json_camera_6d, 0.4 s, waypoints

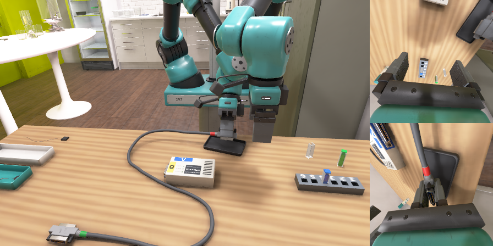R 129 33 750, -9 99 -11, 21 13 97, 16. L 171 5 558, 5 88 47, 17 -47 86, 94. Camera 434, -5 -88 -48
{"right": {"position": [0.129, 0.033, 0.750], "rotation": [-0.973, -0.061, 0.221, 0.212, 0.126, 0.969], "gripper": 0.016}, "left": {"position": [0.171, 0.005, 0.558], "rotation": [-0.985, -0.039, 0.170, 0.168, -0.474, 0.864], "gripper": 0.094}}

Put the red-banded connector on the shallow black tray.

{"right": {"position": [0.130, 0.049, 0.759], "rotation": [-0.973, -0.062, 0.222, 0.213, 0.125, 0.969], "gripper": 0.000}, "left": {"position": [0.171, 0.005, 0.558], "rotation": [-0.985, -0.039, 0.170, 0.168, -0.474, 0.864], "gripper": 0.094}}
